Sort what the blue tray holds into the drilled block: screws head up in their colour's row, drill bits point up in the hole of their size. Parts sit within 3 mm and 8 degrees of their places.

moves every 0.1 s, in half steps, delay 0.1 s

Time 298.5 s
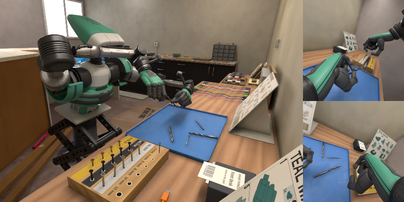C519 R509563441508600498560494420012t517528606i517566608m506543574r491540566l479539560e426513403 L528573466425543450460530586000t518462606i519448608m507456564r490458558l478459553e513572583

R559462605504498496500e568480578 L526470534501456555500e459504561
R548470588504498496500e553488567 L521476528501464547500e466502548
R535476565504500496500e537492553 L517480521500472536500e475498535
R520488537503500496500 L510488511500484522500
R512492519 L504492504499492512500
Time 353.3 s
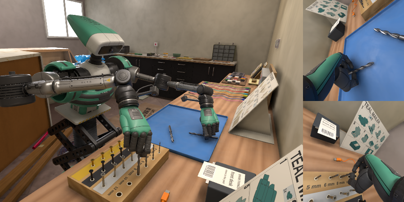C519 R494579362493599489551494414000t520535606i519553608m507545563r490543556l478542551e398541384 L565605438514599497512501599004t517467606i518438608m507456574r490460566l479461559e518564532

R500516500i501495497 Li500505500
Lt500499500i500504500
R500510500t500505498 Lt500498500i500504500
Lt501499500i500499500
Lt501500499i500501499r500500499
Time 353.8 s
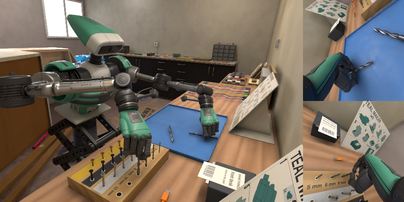C519 R494581362494599489551494414000t520535606i519554608m507545563r490543556l478542551e398542384 L565605438514599497512501599000t517465607i518443608m507456574r490460566l479461559e518564532

Lt501497498i501503498m500500497r500500497l500500498
Rt500502499i501497499 L502502499i501505498l501500497
Rt501500500i500499500 L502496499t500496498m500500497r500500497
R500508500t500499500i500501500 L500488500t500496498m500500497r500500497l501499497
R500506500t500498500i499502500 L500478500i501505498m500500497r500500497
